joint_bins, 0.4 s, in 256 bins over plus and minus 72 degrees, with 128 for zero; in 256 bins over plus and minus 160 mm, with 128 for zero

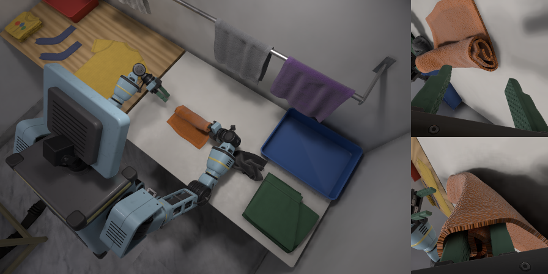R joints 59 16 -17 63 81 -84 -161, 587 -131 62, 5 86 -51, -18 -49 -85, 21. L joints 62 11 -5 63 66 -99 -30, 590 158 87, 0 -80 -60, 64 46 -62, 66. Torso joints 447. Base. Camera 213 -483 1267, 25 25 -94, 61 -79 -5

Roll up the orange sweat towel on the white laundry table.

128 128 128 128 128 128 128 48 128 121 133 128 121 127 191 171 128 128 128 128
